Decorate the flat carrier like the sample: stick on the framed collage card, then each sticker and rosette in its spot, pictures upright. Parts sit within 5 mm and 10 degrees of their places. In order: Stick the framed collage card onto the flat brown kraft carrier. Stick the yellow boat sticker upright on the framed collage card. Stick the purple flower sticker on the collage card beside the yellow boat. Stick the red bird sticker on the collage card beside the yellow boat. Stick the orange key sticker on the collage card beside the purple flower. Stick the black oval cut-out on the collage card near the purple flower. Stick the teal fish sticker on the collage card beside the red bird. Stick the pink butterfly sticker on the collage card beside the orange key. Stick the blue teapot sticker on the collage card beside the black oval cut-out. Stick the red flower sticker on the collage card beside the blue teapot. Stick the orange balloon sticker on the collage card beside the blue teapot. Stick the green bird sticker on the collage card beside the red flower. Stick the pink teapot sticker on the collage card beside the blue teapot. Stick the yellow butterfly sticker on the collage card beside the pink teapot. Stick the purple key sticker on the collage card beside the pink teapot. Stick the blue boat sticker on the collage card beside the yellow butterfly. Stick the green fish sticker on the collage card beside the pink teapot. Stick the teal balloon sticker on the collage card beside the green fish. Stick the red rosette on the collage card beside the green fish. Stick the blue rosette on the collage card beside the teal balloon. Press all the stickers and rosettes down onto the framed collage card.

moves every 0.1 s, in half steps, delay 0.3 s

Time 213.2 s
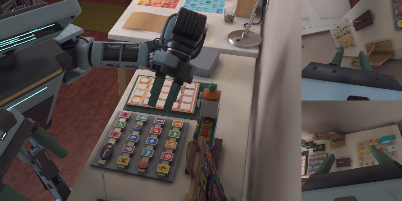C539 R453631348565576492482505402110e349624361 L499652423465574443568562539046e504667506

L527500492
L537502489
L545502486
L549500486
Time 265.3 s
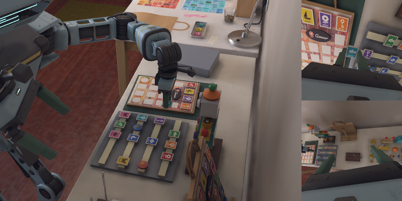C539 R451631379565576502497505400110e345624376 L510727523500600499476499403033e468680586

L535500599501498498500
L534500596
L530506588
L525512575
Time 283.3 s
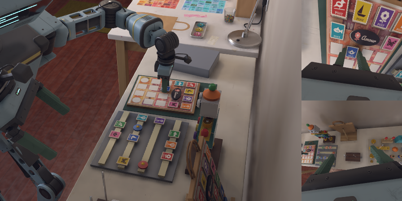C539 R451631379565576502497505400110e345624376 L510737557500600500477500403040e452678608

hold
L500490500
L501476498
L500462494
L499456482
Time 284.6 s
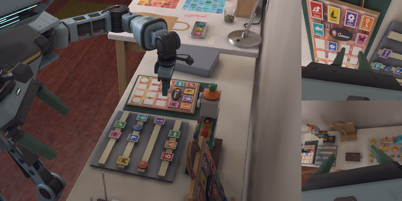C539 R451631379565576502497505400110e345624376 L509727539500600500477500403040e462679596

L497500393498502499503
L498500391
L496502390
L496500390501502498500
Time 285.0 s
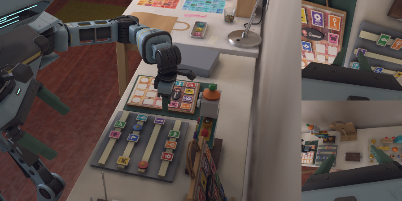C539 R451631379565576502497505400110e345624376 L509727512499600500476500403040e472681579

L496500390
L497502393500502500503
L498504402e495490407
L498504410
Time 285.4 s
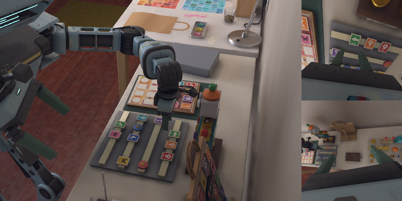C539 R451631379565576502497505400110e345624376 L508727487500600500475500403043e477682557

L499506441
L497508466
L499506487
hold
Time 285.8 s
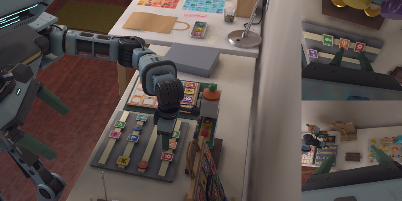C539 R451631379565576502497505400110e345624376 L508727465499600501474500403046e477681535

L502500501
hold
hold
hold
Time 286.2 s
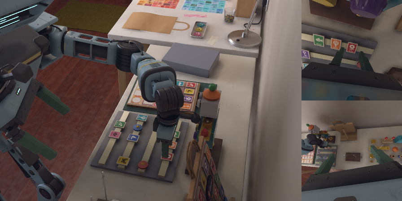C539 R451631379565576502497505400110e345624376 L508728461500600500474500403046e476681531

L500512500
L500526500
L500532500
L500530500
L500522500
L500512500
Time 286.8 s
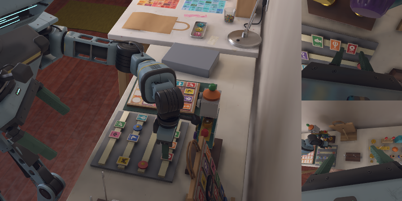C539 R451631379565576502497505400110e345624376 L508731461500600500474500403046e476683531

hold
L500502500
L500500500498502499483
hold
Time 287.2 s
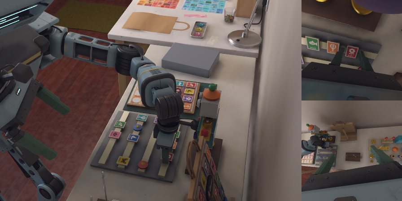C539 R451631379565576502497505400110e345624376 L508736461500600500474500403046e475685531

L500500500500500500500
hold
hold
L500500500500500500494
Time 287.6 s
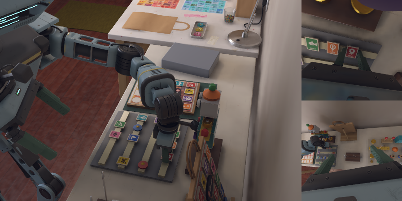C539 R451631379565576502497505400110e345624376 L508736461500600499473499404033e475685531

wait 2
L500490500
L501478503
L501466513
L499462528
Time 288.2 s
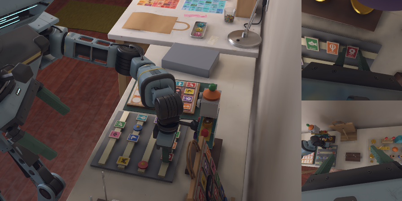C539 R451631379565576502497505400110e345624376 L508736460500600500474500404033e475685531

L500470556500498500500
L500484584
L500496600e506498600
L501498607e500496604
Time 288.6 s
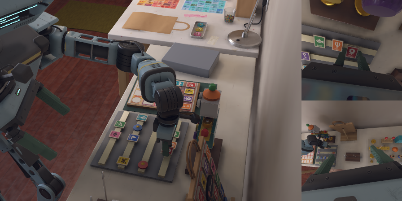C539 R451631379565576502497505400110e345624376 L508730463500600500474500404033e476683534

L500498608e492498603
L500500610502498501500e484500602
L500500608e479496597
L501500611499498502500e473494597
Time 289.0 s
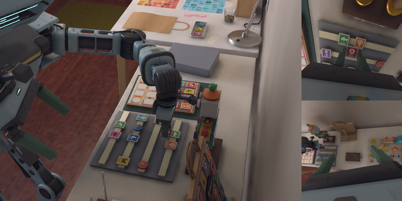C539 R451631379565576502497505400110e346624376 L508727484501600500474500403033e477682555

L500500608499498502500e469490589
L499498606
L499500606502498501500
L502500605
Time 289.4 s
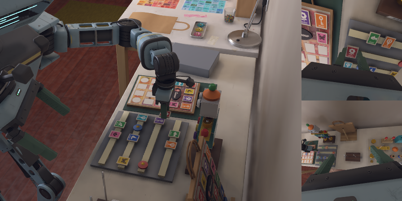C539 R451632379565576502497505400110e345624376 L507727509500600499476500403033e472682577

L501506596
L501510581
L500512552
L499514523
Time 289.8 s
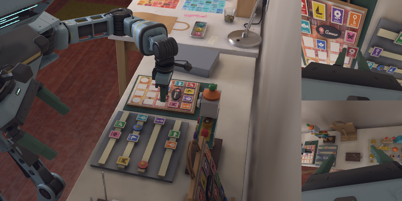C539 R451631379565576502497505400110e345624376 L507727532500600500477500403033e463679595

L499510508
hold
hold
L502512501
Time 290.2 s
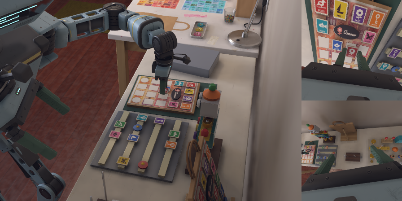C539 R451631379565576502497505400110e345624376 L507730544500600500477500403033e457678603

L502524501
L500528500
L500524500
L500520500
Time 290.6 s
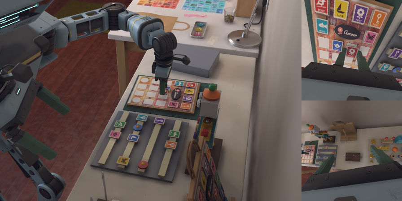C539 R451631379565576502497505400110e345624376 L507731545500600500477500403033e457678603

L500512500
hold
hold
hold
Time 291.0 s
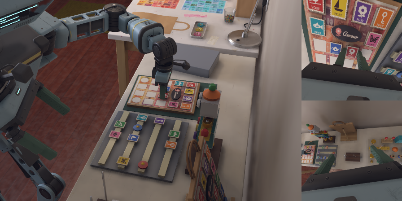C539 R451631379565576502497505400110e345624376 L507737545500600500477500403033e457679603

L500500500500500500510
L500500500500500500504
hold
hold
hold
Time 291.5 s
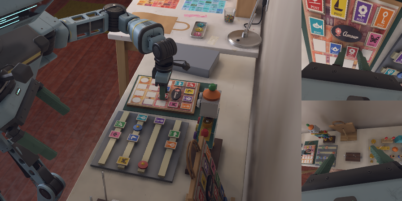C539 R451631379565576502497505400110e345624376 L507737545500600500477500403042e457680603

hold
L501490498
L501478498
L500462494
L501454483
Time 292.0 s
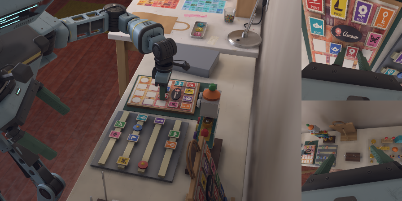C539 R451631379565576502497505400110e345624376 L507737545500600500477500403037e457680603

L501464455
L504478428500500500503e534502454
L505490409e544502436
L505498398
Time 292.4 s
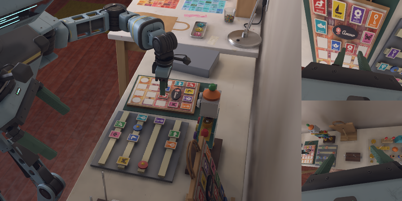C539 R451631379565576502497505400110e345624376 L507730543500600500477500403037e458679602

L505502394500502500500
L506500392500502500503
L506500392500502500500
L505502394
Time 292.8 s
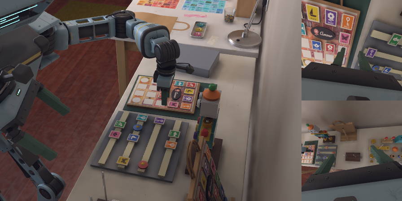C539 R451631379565576502497505400110e346624376 L509727521500600500477500403040e467680589

L505502394
L504502391498502499503e515500400
L505502398e509496404
L504504413e505496415
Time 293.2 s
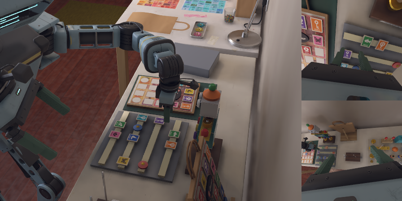C539 R451631379565576502497505400110e345624376 L510727498499600500476500403043e475682569

L501508440501502498500
L501506466
L502504486
hold
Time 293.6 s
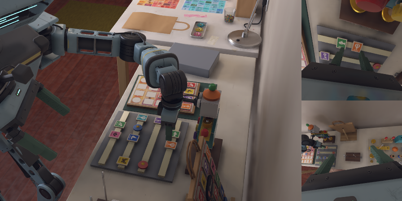C539 R451632379565576502497505400110e345624376 L511727477500600500475500403046e477682548

hold
hold
L500514500
L500528500
L499532502
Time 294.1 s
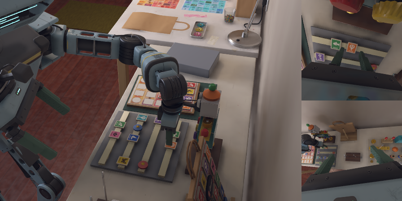C539 R451631379565576502497505400110e346624376 L511728474500600500474500403046e477682543

L500528500
L500522500
L500512500
hold
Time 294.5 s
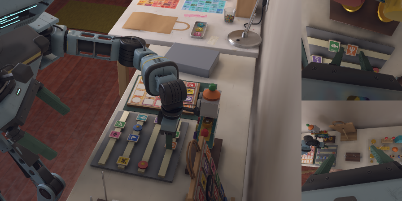C539 R451631379565576502497505400110e346624376 L511733474500600500474500403046e477684543

L500502500
L500502500499500502483
hold
hold
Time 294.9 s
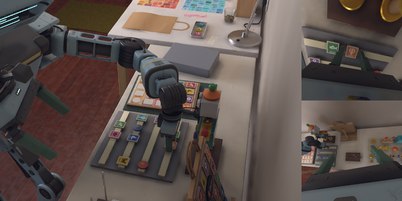C539 R451631379565576502497505400110e346624376 L511736474500600500474500403046e477686543

hold
hold
L500500500500500500494
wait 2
L500490500
L501478503
L501466513
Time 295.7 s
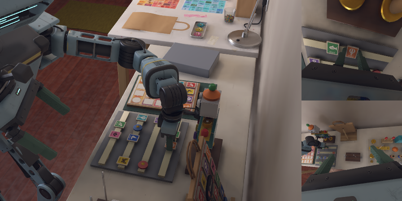C539 R451631379565576502497505400110e346624376 L511736474500600500474500403033e477686543

L500462526
L501470555
L503484581e500488578
L503494601500498500500
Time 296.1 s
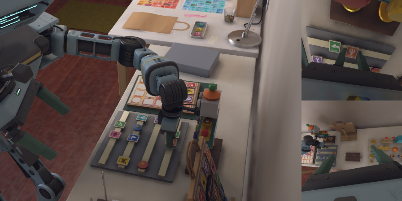C539 R451631379565576502497505400110e346624376 L511732475500600500474500403033e477684544

L501498607
L501500607
L501500607
L503500607500498500500
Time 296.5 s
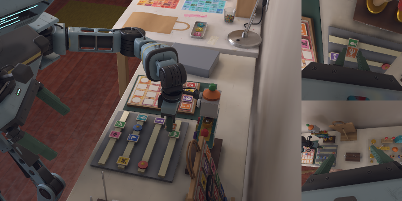C539 R451631379565576502497505400110e346624376 L512727488500600500474500403033e477682560

L502500609
L502498609502498501500e462484580
L501500607e462480571
L503500607
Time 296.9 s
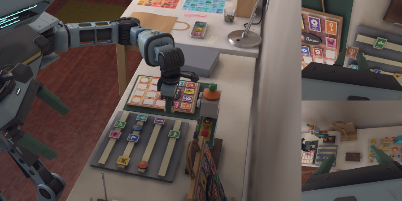C539 R451631379565576502497505400110e346624376 L512728515500600499475499403033e471682581

L502500609500498500500
L503498607
L503498603
L502506590
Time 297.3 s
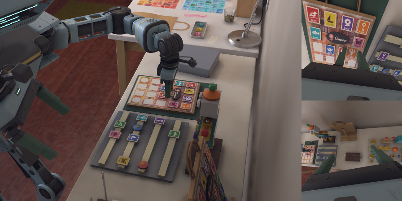C539 R451631379565576502497505400110e345624376 L512727539500600500476500403033e461678598

L501512576502498501500
L502514548
L502514522
L500508506500500500500
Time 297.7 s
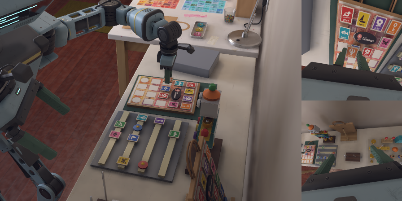C539 R451631379565576502497505400110e345624376 L512728561500600500477500403033e451676609

L500502500
hold
hold
hold
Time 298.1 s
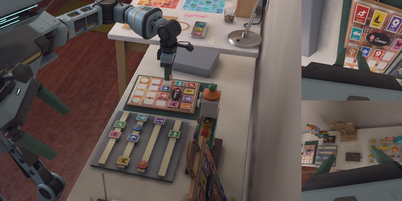C539 R451631379565576502497505400110e345624376 L512731568500600500478500402033e448675612

L501514498
L501526498
L500530500
L500526500
L500518500
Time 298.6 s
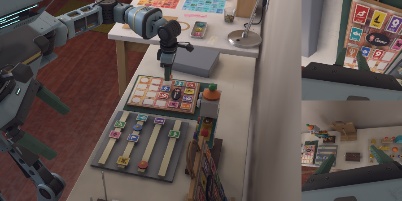C539 R451631379565576502497505400110e345624376 L513732568500600500478500402033e449675612

L500512500
hold
hold
hold
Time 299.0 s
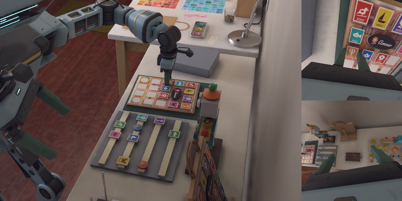C539 R451631379565576502497505400110e345624376 L513737568500600500478500402033e449676612

L499502502500500500510
L499502502500500500504
hold
L500500500
hold
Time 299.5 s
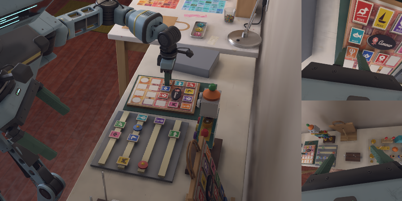C539 R451631379565576502497505400110e345624376 L513737568500600500478500402038e449676611

hold
L500490500
L500478500
L498462495
L491452485
L475460466
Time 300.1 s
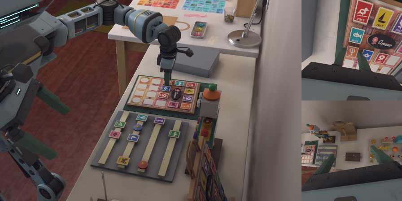C539 R451631379565576502497505400110e345624376 L513736568500600500478500402037e449676612

L462476445500502500503
L449490425
L440498414500502500503
L437500411
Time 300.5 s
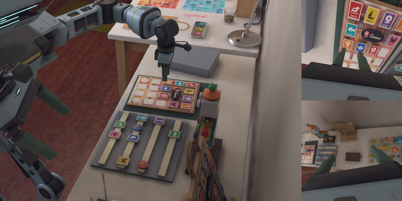C539 R451631379565576502497505400110e345624376 L509727563500600500478500403037e448675612

L437500411e525506476
L440500414e530504469
L440500414497502501500
L437502411497502501503
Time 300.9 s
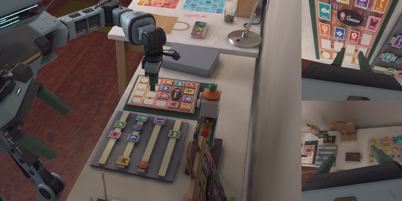C539 R451631379565576502497505400110e346624376 L496727544501600500476501403041e452676609

L437500411499502502504
L437500413
L438502414500502500500
L443504418e539510427
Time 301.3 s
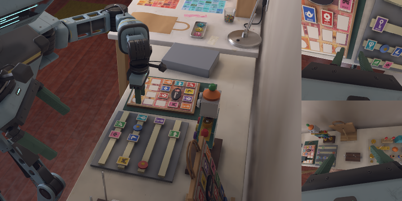C539 R451631379565576502497505400110e346624376 L483727525500600500476500403045e459678601

L448504426
L465504449
L481508473
L493506491
